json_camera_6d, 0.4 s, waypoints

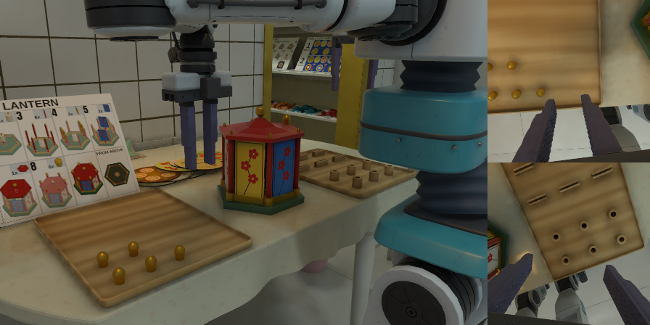R 316 -220 1121, -1 96 28, 98 -5 19, 100. L -84 -5 747, -1 96 29, 70 -20 69, 36. Base. Camera 391, 1 -96 -28
{"right": {"position": [0.316, -0.220, 1.121], "rotation": [-0.194, -0.276, 0.941, 0.981, -0.047, 0.189], "gripper": 0.100}, "left": {"position": [-0.084, -0.005, 0.747], "rotation": [-0.715, -0.206, 0.668, 0.699, -0.202, 0.686], "gripper": 0.036}, "base": [0.000, 0.000, 0.000]}

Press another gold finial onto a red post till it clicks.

{"right": {"position": [0.316, -0.220, 1.121], "rotation": [-0.194, -0.277, 0.941, 0.981, -0.049, 0.188], "gripper": 0.100}, "left": {"position": [-0.120, 0.104, 0.716], "rotation": [-0.715, -0.203, 0.669, 0.699, -0.195, 0.688], "gripper": 0.036}, "base": [0.000, 0.000, 0.000]}
